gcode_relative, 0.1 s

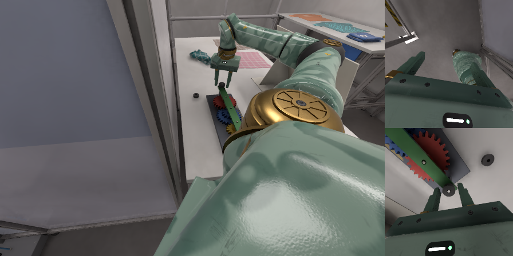R 295 -650 937, -2 0 -100, 99 11 -2, 42. L 410 389 998, 0 0 -100, 0 -100 0, 110. Base. Head -62 48. Camera 141 -70 1282, 31 -59 -74, -88 -47 0

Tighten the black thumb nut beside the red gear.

T1 G91 G1 X-0.5 Y0.0 Z0.0 A0.2 B0.1 C10.7 S42.1
